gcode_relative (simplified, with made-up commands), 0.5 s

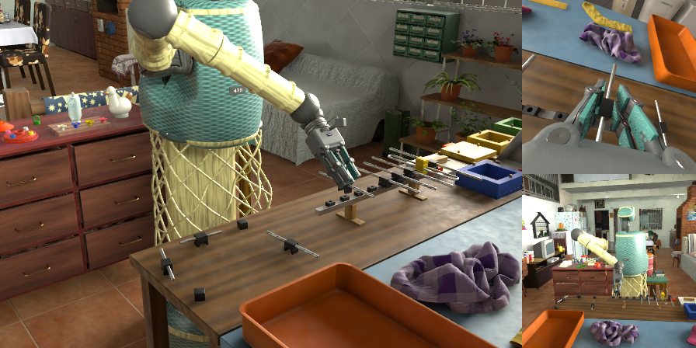R 766 21 149, 77 8 -63, 10 -99 0, 21. Base. Camera 1850 -865 706, -80 47 -37, 50 87 0

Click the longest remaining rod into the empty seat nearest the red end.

G91 G1 X-27.6 Y99.6 Z0.9 A0.2 B0.0 C1.0 S9.7
